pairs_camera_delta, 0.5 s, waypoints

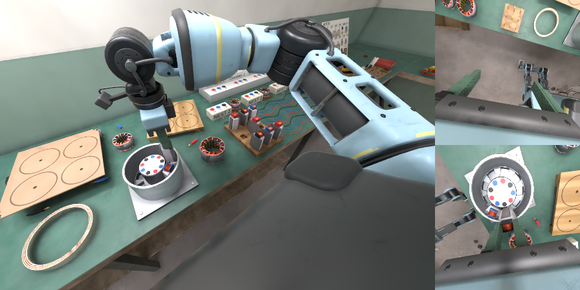R -147 -13 402, -2 66 75, -41 -69 59, 24. L -437 176 -121, 0 67 75, 81 -44 39, 110. Base. Head -36 48. Camera 461, 0 -67 -74

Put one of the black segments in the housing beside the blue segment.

R: position x=+0 y=+25 z=+26 grip=-24 | L: position x=+0 y=+0 z=+0 | base forward=+0 left=+0 turn_left=+0.0
